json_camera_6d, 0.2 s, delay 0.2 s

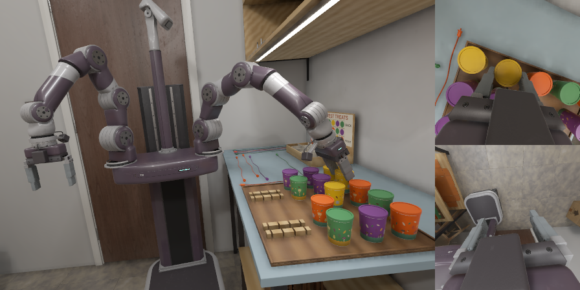R -521 122 714, 8 98 20, -98 11 -15, 94. L 407 91 734, 53 81 26, 21 17 -96, 54. Base. Camera 347, -8 -98 -20
{"right": {"position": [-0.521, 0.122, 0.714], "rotation": [0.168, 0.183, -0.969, -0.983, 0.111, -0.149], "gripper": 0.094}, "left": {"position": [0.407, 0.091, 0.734], "rotation": [0.821, -0.565, 0.079, 0.210, 0.171, -0.963], "gripper": 0.054}, "base": [0.000, 0.000, 0.000]}

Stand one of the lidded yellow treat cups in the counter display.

{"right": {"position": [-0.521, 0.122, 0.714], "rotation": [0.168, 0.183, -0.969, -0.982, 0.112, -0.149], "gripper": 0.094}, "left": {"position": [0.406, 0.023, 0.735], "rotation": [0.817, -0.568, 0.094, 0.226, 0.167, -0.960], "gripper": 0.052}, "base": [0.000, 0.000, 0.000]}
